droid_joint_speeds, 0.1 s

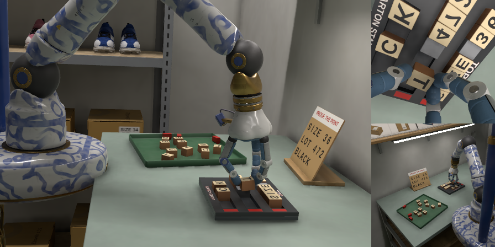R joints 23 36 -5 94 11 43 -34, 544 -222 66, 16 1 -99, 99 -1 16, 19, tips 0 -36 146, 7 4 147, -7 4 147. Torso joints 536. Base. Camera 259 -1115 372, 14 97 -21, 99 -14 5

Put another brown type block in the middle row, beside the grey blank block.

[0.09, -0.01, 0.08, 0.15, 0.10, -0.24, -0.12, 0.97, 0.000, 0.000, 0.000, 0.000, 0.000, 0.000, 0.000, 0.000, 0.000, 0.000, 0.000, 0.000, 0.00]
